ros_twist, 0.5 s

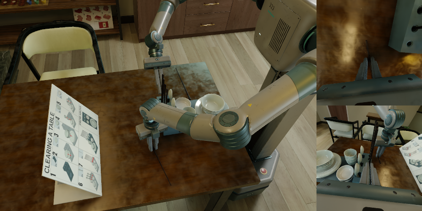R 569 -70 154, 6 83 -55, 100 -7 1, 4. L 662 139 15, -1 9 -100, -99 -16 0, 14. Base. Camera 809 712 1039, -18 -61 -77, -97 26 2

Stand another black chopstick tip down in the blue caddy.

right_twist: {linear: {x: 0.000, y: 0.000, z: 0.000}, angular: {x: 0.00, y: 0.00, z: 0.00}}
right_gripper: {position: 0.017}
left_twist: {linear: {x: 0.000, y: -0.001, z: 0.000}, angular: {x: 0.00, y: 0.00, z: 0.00}}
left_gripper: {position: 0.000}
cmd_vel: {linear: {x: 0.000, y: 0.000}, angular: {z: 0.000}}
